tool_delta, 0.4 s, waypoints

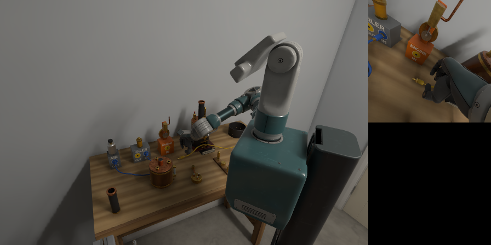R 3 657 859, -13 99 -6, -41 0 91, 15, tips 17 26 106, 17 68 107, 7 43 74, -10 40 66, -21 39 60. Base. Camera 701, 0 49 87, 100 0 0

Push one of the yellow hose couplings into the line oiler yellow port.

R503499542501500496501t500500500m500500500r500500500l500500500
